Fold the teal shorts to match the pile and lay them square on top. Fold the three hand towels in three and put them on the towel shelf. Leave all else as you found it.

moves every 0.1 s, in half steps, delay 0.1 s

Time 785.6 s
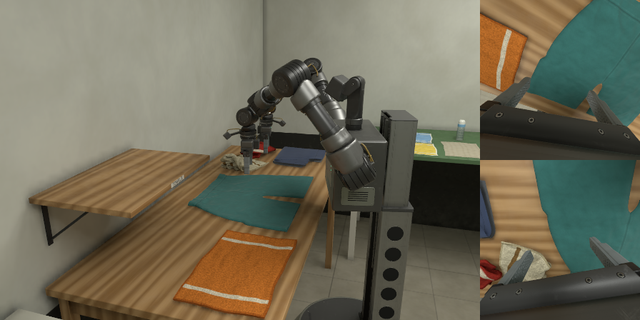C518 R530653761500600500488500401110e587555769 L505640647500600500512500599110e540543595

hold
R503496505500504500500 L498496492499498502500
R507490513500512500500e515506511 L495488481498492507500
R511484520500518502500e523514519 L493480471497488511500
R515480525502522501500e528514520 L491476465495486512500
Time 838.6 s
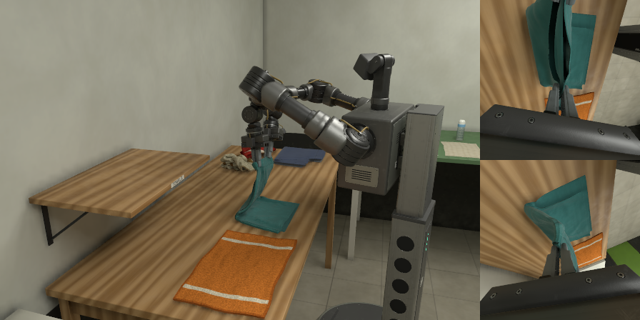C518 R529641686486587453585486449005e594577749 L517641656508598483581484444006e515550609

R495504505
hold
hold
hold
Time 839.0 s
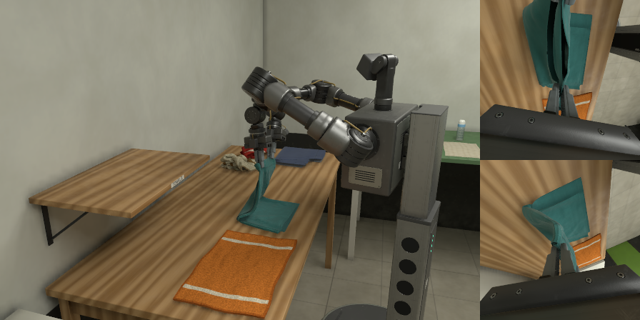C518 R529642686487587453585485449005e594578749 L517642657509598482581483444006e515550610

hold
hold
hold
R498502500500500500500 L498500500500500500500
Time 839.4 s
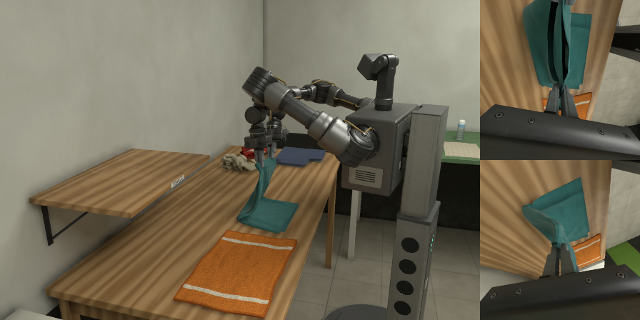C518 R530641686486587453585486449005e594577749 L518641656508598483581483444006e515550610

R500500500 L500500500
hold
hold
hold
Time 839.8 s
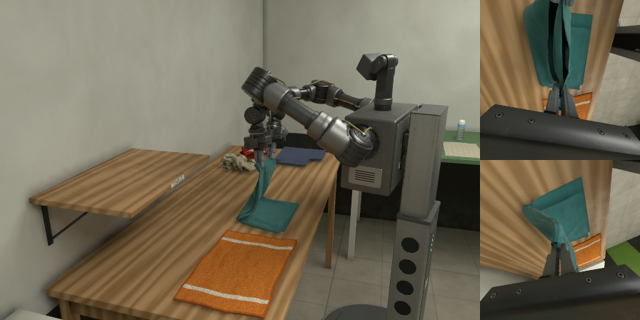C518 R530641686486587453585486449005e594578749 L517642656508598483581484444006e515550610

hold
hold
hold
R514502497501492496500 L517502494502494493500
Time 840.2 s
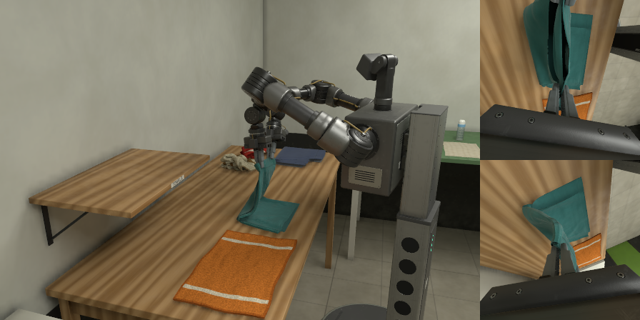C518 R530641686487587453585486449005e594578749 L518642657508598483581483444006e515550610

R523504492502484491500 L530504488505486488500
R526506489503480489500 L535506485507482486500
R528508489503480489500 L537508482507484486500
R540514488502486491500 L545516482505488488500
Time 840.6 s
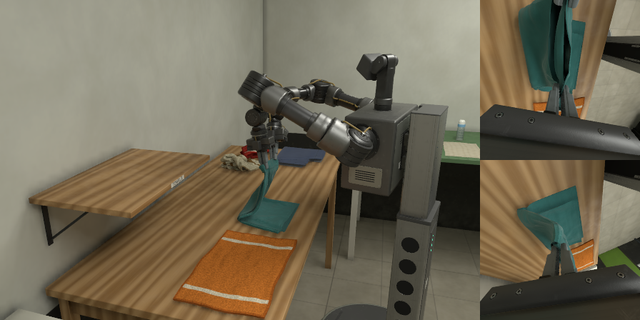C518 R534643684498588453589481459005e592576746 L524643654518598488585479452006e510553603

R552522485502492493500 L553522482504494491500
R556528484501496496500 L557528481502496493500
R556532484501496496500 L555530482503498495500
R553536482501496496500 L553536480503498495500e488524493
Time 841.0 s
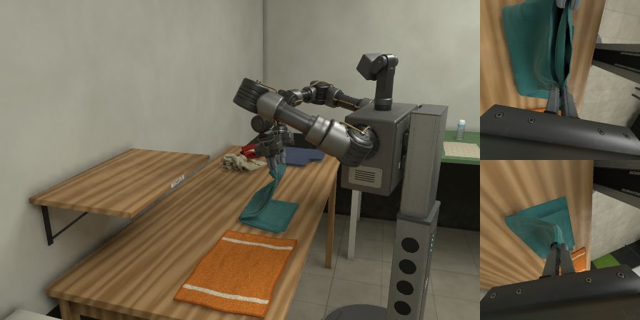C518 R546649680503589454590478463005e593580749 L536649650523597492586476454006e506559598

R549538483501496496500 L549538481503498495500
R546542484501496496500 L547540482500498494500
R542544487501496498500e501526506 L543542483500498494500
R540548488501496496500e499526502 L541546483502496493500
